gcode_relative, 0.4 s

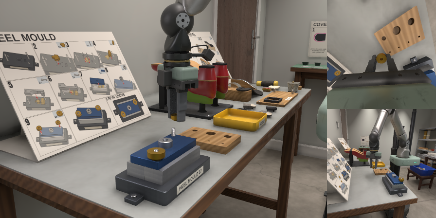R 286 -401 863, 0 0 -100, 45 89 0, 29. Camera 919 -36 1060, -82 -52 -24, -54 84 -1

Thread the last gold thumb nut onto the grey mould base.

G91 G1 X37.0 Y19.0 Z15.4 A0.1 B0.2 C32.6 S0.0
